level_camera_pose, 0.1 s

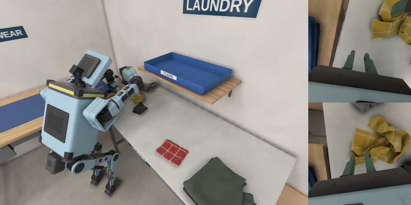R -295 775 1296, 6 100 4, 86 -3 -50, 28. L -430 776 1248, 7 100 4, 74 -2 -67, 29. Base. Camera 860, -3 59 80, 100 6 0
R426694574506600504586497450028 L392694562507600504574498433029 B500500500

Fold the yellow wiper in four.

R428695580505600503578497437028 L397696562508600503582495443029
